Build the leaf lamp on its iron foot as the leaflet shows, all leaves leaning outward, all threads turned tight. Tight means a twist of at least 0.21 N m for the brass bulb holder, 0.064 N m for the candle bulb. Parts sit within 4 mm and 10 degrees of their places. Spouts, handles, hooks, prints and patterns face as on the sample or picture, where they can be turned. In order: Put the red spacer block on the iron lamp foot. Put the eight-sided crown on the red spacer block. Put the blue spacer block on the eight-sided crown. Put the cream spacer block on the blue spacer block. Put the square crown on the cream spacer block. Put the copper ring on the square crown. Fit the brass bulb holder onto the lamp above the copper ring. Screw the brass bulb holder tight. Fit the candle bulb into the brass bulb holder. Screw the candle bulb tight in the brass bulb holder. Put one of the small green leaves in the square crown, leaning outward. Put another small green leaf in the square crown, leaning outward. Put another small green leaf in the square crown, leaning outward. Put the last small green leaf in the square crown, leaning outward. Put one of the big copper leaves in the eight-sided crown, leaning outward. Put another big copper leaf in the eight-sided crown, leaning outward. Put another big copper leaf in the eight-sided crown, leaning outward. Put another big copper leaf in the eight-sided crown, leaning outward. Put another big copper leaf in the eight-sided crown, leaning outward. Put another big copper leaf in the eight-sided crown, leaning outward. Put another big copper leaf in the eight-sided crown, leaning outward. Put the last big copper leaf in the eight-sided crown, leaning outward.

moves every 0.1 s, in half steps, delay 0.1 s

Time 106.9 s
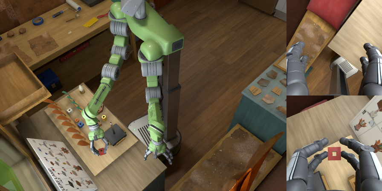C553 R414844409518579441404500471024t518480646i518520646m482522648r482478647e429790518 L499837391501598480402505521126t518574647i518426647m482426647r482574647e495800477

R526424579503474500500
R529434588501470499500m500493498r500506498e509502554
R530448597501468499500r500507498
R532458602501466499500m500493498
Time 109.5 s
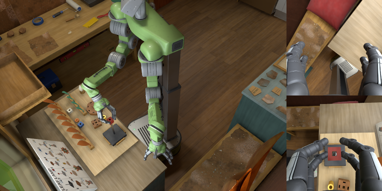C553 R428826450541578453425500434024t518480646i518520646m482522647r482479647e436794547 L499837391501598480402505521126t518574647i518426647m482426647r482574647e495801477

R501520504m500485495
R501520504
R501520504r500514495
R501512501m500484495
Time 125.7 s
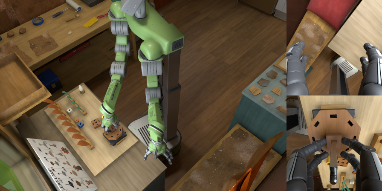C553 R423855455492599509426500433031t518476647i518524647m482523647r482478647e441793525 L499837391501598480402505521126t518574647i518426647m482426647r482574647e495801477

R501498504
R501498504499500499500
hold
hold
Rt500498500i500502500m500502500r500497500
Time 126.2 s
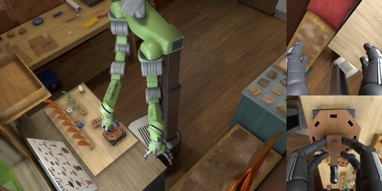C553 R423855455492599509426500433031t518476647i518524647m482523647r482478647e441793526 L499837391501598480402505521126t518574647i518426647m482426647r482574647e495801477

Rt500494500i500506500m500507500r500493500
hold
hold
hold
hold
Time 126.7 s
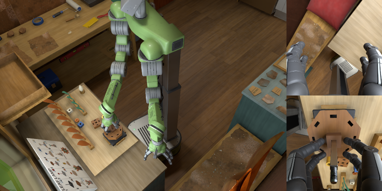C553 R423855455492599509426500433042t518471647i518529647m482529647r482471647e441793526 L499837391501598480402505521126t518574647i518426647m482426647r482574647e495801477

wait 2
R500478503
R499458504
R486454509
R473468516500496500500
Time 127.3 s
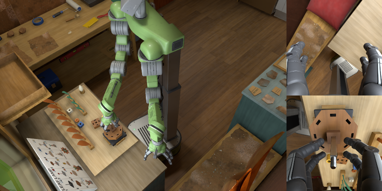C553 R423850455492599508426500432043t518470647i518530647m482529647r482471647e441792526 L499837391501598480402505521126t518574647i518426647m482426647r482574647e495801477

R466482517501486499500
R465492516500476497500
R465500516501468496500
R463502517501464496500
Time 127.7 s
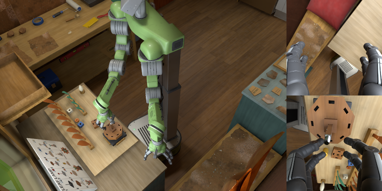C553 R416847458493599508435501424043t518470647i518530647m482529647r482471647e439791528 L499837391501598480402505521126t518574647i518426647m482426647r482574647e495801477

R462504519501462496500
R462504519500460497500
R462504519500460497500
R462504519500460497500
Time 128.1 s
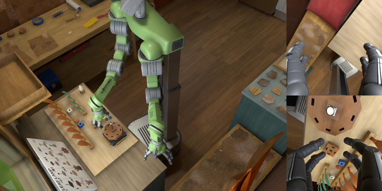C553 R408848461494600507458503409043t518470647i518530647m482529647r482471647e436793530 L499837391501598480402505521126t518574647i518426647m482426647r482574647e495801477

R462506519501462496500
R463506517501462496500
R462506516500460497500e484516504
R462506516500460497500e484520504 Le500494500
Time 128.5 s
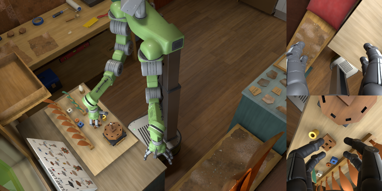C553 R400849464495600506484505401043t518470647i518530647m482529647r482471647e433795531 L499837391501598480402505521126t518574647i518426647m482426647r482574647e495801477

R463506517500460497500
R463506517500462497500
R465512519500460497500
R463510517500460497500
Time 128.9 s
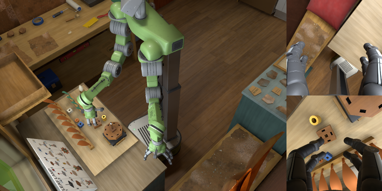C553 R392851467496600505513505401043t518470647i518530647m482530647r482471647e430799532 L499837391501598480402505521126t518574647i518426647m482426647r482574647e495800477

R463510517499460499500
R463510517499462499500
R463512517500462497500
R463512517500460497500
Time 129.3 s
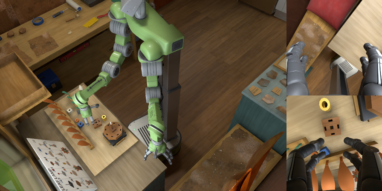C553 R385853470497600503540504408043t518470647i518530647m482530647r482471647e426801534 L499837391501598480402505521126t518574647i518426647m482426647r482574647e495800477

R462516519499460499500
R462518519499460499500
R460520517499460499500
R459522519499462499500
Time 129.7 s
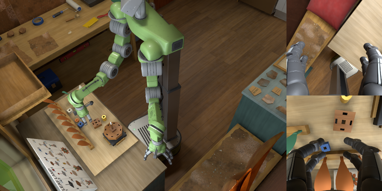C553 R377857473499600502564503423043t518470647i518530647m482530647r482471647e423803534 L499837391501598480402505521126t518574647i518426647m482426647r482574647e495800477

R458530520499466499500
R459538519500474500500
R468544516499484501500
R480542511499494501500
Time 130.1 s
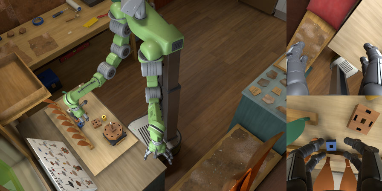C553 R368864476499600502579502439043t518470647i518530647m482530647r482471647e418804534 L499837391501598480402505521126t518574647i518426647m482426647r482574647e495800477

R492526509
R497508503
hold
hold
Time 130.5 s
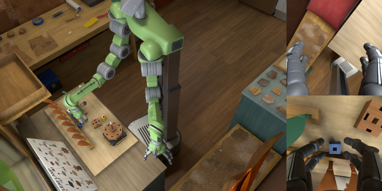C553 R366869477499600501580502440043t518470647i518530647m482530647r482471647e417806535 L499837391501598480402505521126t518574647i518426647m482426647r482574647e495800477

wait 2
R503514503
R503528503500502500500
R503532503
R500524503
